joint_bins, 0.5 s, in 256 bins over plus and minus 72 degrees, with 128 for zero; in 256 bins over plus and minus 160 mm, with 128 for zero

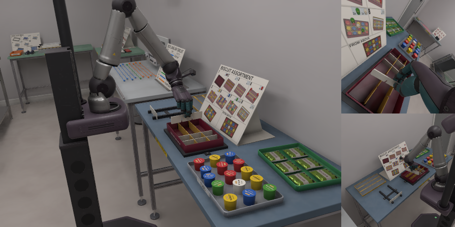R joints 5 22 13 124 122 -52 -46, 416 -72 953, 0 1 -100, 13 -99 -1, 0, tips 14 39 124, 23 51 126, 6 52 125, -10 43 56, -22 41 51. Torso joints 710. Base. Camera -22 -1389 1460, 25 91 -34, 95 -29 -7

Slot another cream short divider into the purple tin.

130 132 126 126 128 129 130 0 128 128 128 128 128 128 128 128 128 128 128 128 128 128 128 128 128 128 128
